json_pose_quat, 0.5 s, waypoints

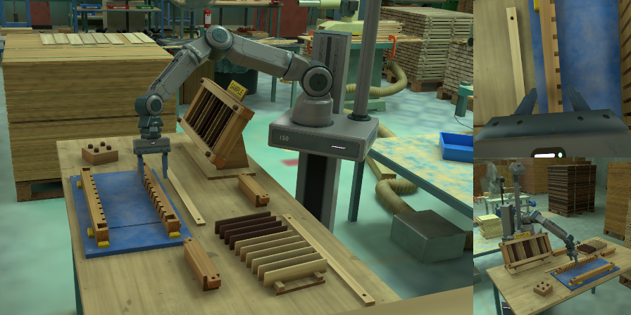R 579 -364 79, 20 19 -96, 68 -73 0, 62. Base. Camera 1964 478 754, -87 -35 -35, -39 92 4
{"arm": {"position": [0.579, -0.364, 0.079], "rotation": [0.052, -0.922, -0.362, -0.128], "gripper": 0.062}, "base": [0.000, 0.000, 0.000]}

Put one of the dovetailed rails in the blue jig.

{"arm": {"position": [0.536, -0.218, 0.106], "rotation": [0.032, -0.926, -0.370, -0.068]}}
